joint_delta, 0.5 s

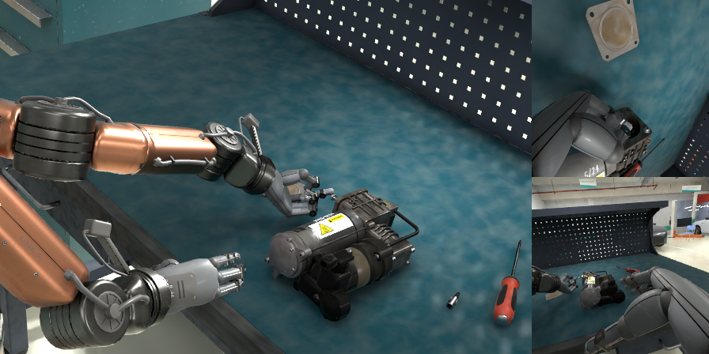R joints 2 27 -11 115 -89 -51 96, 503 -84 177, -4 86 -51, 97 15 18, 81, tips 13 -10 103, 18 89 104, 3 90 105, -11 90 102. L joints -39 89 -83 98 -33 -35 -98, 674 278 75, 98 17 8, -5 -17 98, 0, tips 20 -38 68, 14 -43 105, 5 -36 65, -8 -34 57. Torso joints 26. Camera 592 -946 874, -1 84 -54, 99 8 9

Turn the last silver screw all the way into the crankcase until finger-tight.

L497547462515524461437500t498502499i500503500m500500498r500500498
